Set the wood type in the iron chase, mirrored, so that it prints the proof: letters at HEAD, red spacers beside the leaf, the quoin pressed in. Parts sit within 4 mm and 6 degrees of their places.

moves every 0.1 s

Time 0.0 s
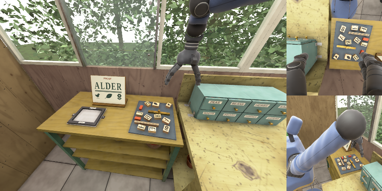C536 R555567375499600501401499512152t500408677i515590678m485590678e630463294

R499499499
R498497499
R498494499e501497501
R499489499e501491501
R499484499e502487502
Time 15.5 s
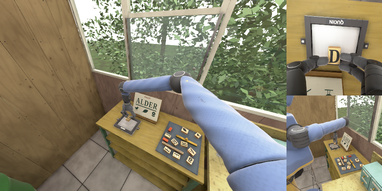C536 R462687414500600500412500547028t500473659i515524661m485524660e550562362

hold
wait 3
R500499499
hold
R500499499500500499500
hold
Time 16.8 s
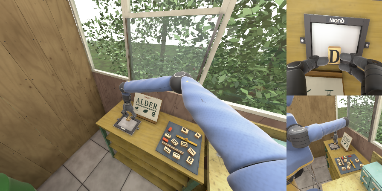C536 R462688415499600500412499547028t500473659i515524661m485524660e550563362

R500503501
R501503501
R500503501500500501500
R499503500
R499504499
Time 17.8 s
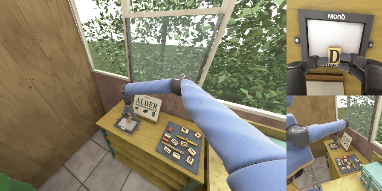C536 R463694416498600501412498548028t500473659i515524661m485524660e551567362

R499504500
R499504499
R500503499
R501502501
hold
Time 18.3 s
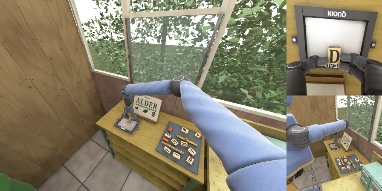C536 R463696417498600501412498548028t500473659i515524660m485524660e550569362

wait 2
Rt500503499i500498499m500498499
R499498499t500500499i500499500m500499500
Rt500498500i500502500m500502500
R500496499t500497500i500503500m500503500
R501488499500499500500t500495500i500506500m500506500e498491501
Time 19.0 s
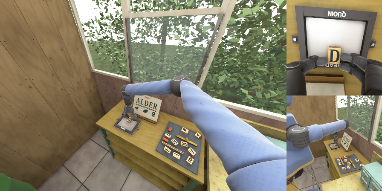C536 R463695416498600500412498547032t500471659i515526661m485526661e551569362

R503479497500495500500t500492500i500510500m500510500e503483501
R513474492500484499500
R524476486500473499500
R531481484500468500500
R534489481499466500500
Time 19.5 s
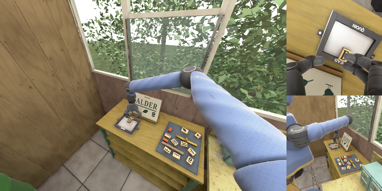C536 R474685411498600501400498507048t500464658i515535661m485535661e562556362

R536495480499465500500e531478497
R536496480499466500500e529477496
R535497480499466499500
R535498480499466499500
R535500480499466500500
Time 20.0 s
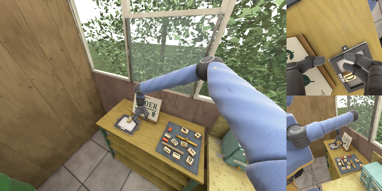C536 R494684400499600500417499444049t500464659i515535661m485535661e579543360

R535499481499466500500e525480493
R535498481499466499500
R535498480500465499500
R535500480500465500500
R536499480499466500500e534498490
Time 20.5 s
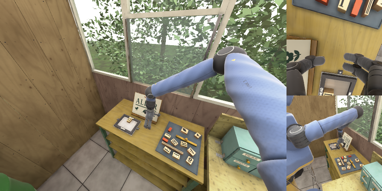C536 R514684389499600500470500405049t500464659i515535661m485535661e593532355

R535499480499466500500e537502489
R535499480500466500500e538507488
R534498480500466500500e537507487
R534499480500466500500e539511485
R534500480500466500500e537509484
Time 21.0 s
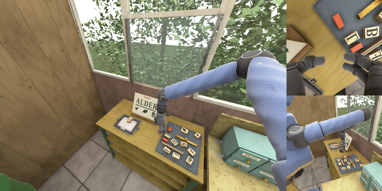C536 R534684379499600500534500406049t500464659i515535661m485535661e614534347

R534502480499465500500e543517481
R534503481500465500500e546527478
R534507481500468499500e538520480
R524511485500478499500e523512487
R513513491500488500500e514516492
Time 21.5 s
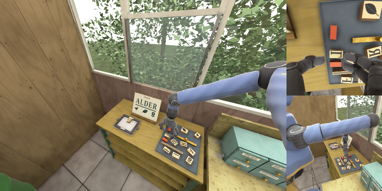C536 R550688370500600500578501437049t500464659i515535661m485535661e633542337

R505509495e510514495
R501502499500499500500e506507497
Re502502499
hold
R499499499
R499506499
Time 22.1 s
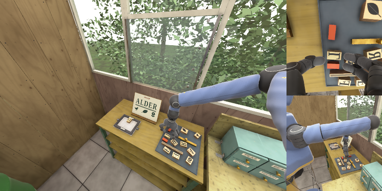C536 R551691369499600500579501439049t500464659i515535661m485535661e636546336

R498512499
R498513499
R499510499
R499507499
R499504499
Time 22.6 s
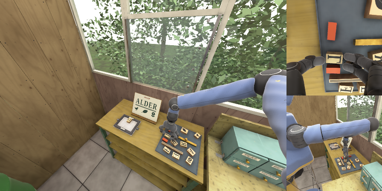C536 R551697369499600500579501439049t500464659i515535661m485535661e635551337

hold
hold
R498499499
hold
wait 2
Rt500505500i500495499m500495499
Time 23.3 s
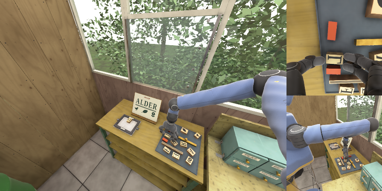C536 R551698369499600500579501439049t500464659i515535661m485535661e635551337

hold
hold
Rt500501500i500499500m500500501
Rt500503499i500499500m500499500
Rt500504498i500498499m500498499
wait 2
R499494499t500505498m500497499
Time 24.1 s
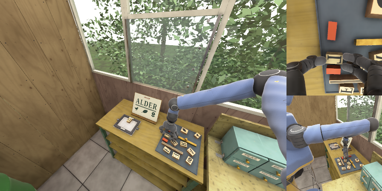C536 R551698369499600500579501439042t500467659i515531660m485531660e635551337

R499483499i500497499
R491473504500505499500t500506498i500496499m500496499
R477468511500513499500
R462473517500520500500e473491516
R450484523500524500500e462500523
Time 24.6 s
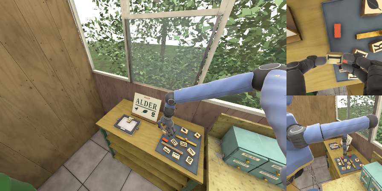C536 R542685374500600500567501426042t500468659i515532660m485532660e629545341

R445492526500526499500e456509526
R444497527500527499500e451513526
R444499525501527500500e451514523
R444498525501527500500
R444499525501527500500
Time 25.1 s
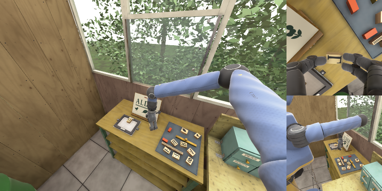C536 R512684388500600499522499402042t500468659i515532660m485532660e603551354

R444499526502526500500
R444499526502526500500
R443499526501527500500e445515512
R446502524501526500500e444513510
R448505523502525500500e442504507
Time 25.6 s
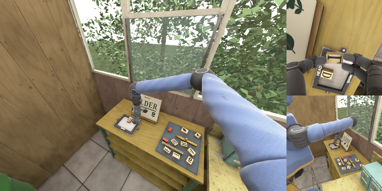C536 R482684403500600499471499404042t500468659i515532660m485532660e573559361

R459509519502520500500e450504505
R474513512501511500500
R488512505501505500500
hold
hold
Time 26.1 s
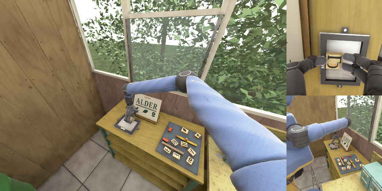C536 R469690409501600500452500412042t500468659i515532660m485532660e558562362

hold
R499499499
R499500500
R499502501499500500500
R500503501
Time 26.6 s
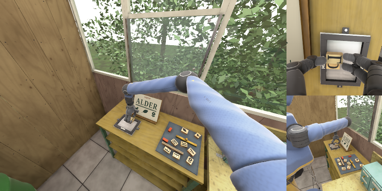C536 R469690410500600500452500412042t500468659i515532660m485532660e557562362

R500504500499500500500
R499504499
R499504499
R499504499
R499504499
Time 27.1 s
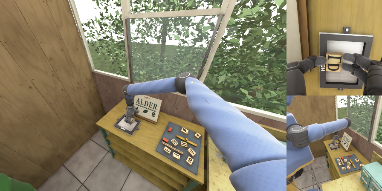C536 R469693410500600499452499412042t500468659i515532660m485532660e557564362

R499504499
R499504499
R499504499
R499503499
R498502499
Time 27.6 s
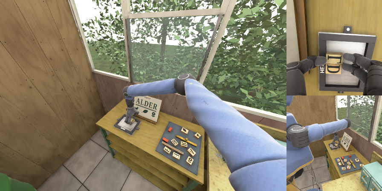C536 R469696410500600499452499412042t500468659i515532660m485532660e556566362

R498501499
R499501500
R500501501
R500500501
hold
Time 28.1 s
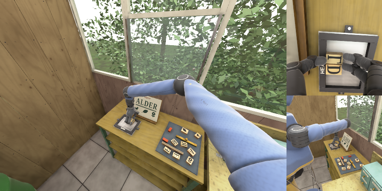C536 R469697411500600499452499412042t500468659i515532660m485532660e556567362

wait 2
Rt500503499i500498499m500498499
R499498499t500501500i500499500m500499500
Rt500498500i500502500m500502500
R499496499t500497500i500503501m500503501
R500487498t500496501i500504502m500504502
R504478495500498500500i500502501m500502501
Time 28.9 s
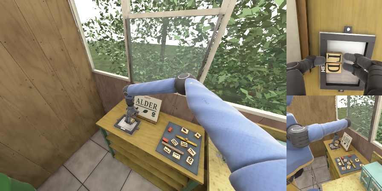C536 R470693410500600499452499412048t500465659i515535661m485535661e557566362

R516474484500491500500
R529474473500484500500t500499500
R539481464500480500500
R545490459499477500500e549478494
R546497457498477500500
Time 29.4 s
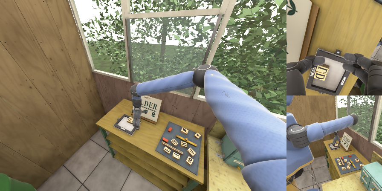C536 R488684393500600500485500401049t500463660i515535661m485535661e578553361

R545498458499477500500
R545500457499477500500
R546499457499477499500
R546500457499477499500e544488485
R545499457499477500500e543488483
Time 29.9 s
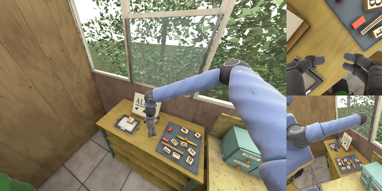C536 R513684370500600501528501404049t500463659i515535661m485535661e603545354

R545499457498477500500e545490481
R545499457498477500500e544493479
R545499458499477500500e544494477
R545499458499477500500e543495475
R545499458499477499500e544496473
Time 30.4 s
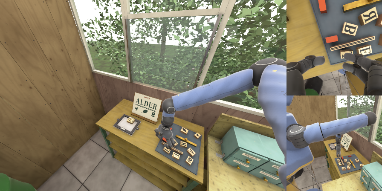C536 R538684347500600500567501426049t500463659i515535661m485535661e627540341

R544501458499477499500e544500471
R542504459499479500500e543502469
R538507463499481500500e541507469
R526512474500487500500e532521475
R514514485500494499500e525527482
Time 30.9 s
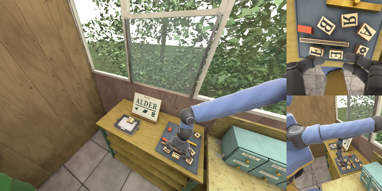C536 R558689330499600501587501451049t500463659i515535661m485535661e648544326

R505509493e514519490
R500502498e505508496
hold
hold
hold
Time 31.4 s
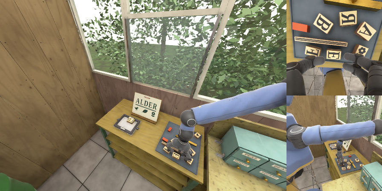C536 R559690328500600500588500452049t500463659i515535661m485535661e651549324

hold
R499507501500501500500e508516494
R499513502e510529493
R499514501500501500500
R499511499
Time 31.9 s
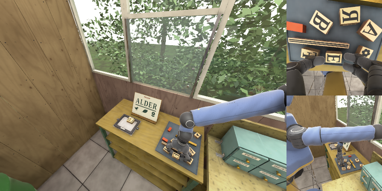C536 R559695329500600500587500451049t500463659i515535661m485535661e652557323

R498505500
R498504499
R499502499
hold
hold
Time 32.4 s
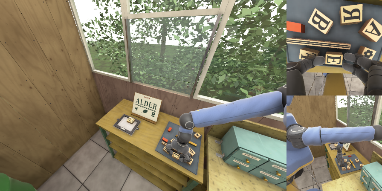C536 R559698329500600500587500451049t500463659i515535661m485535661e653559323

hold
Rt500504499i500496499m500496499
Rt500505499
Ri500496499m500496499
Ri500494500m500494500
Rt500503499i500498499m500498499
